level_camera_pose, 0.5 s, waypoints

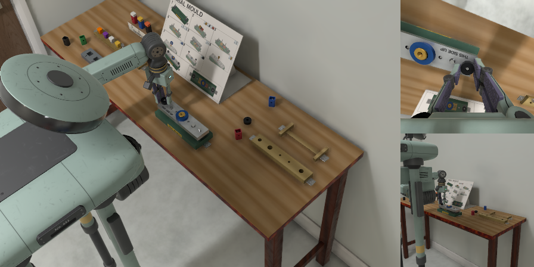R -256 1356 1326, 0 100 0, -86 0 51, 27. Base. Camera 1437, -7 76 64, 100 9 0
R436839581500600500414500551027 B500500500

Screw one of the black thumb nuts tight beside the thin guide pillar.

R436839581500600500446500584000
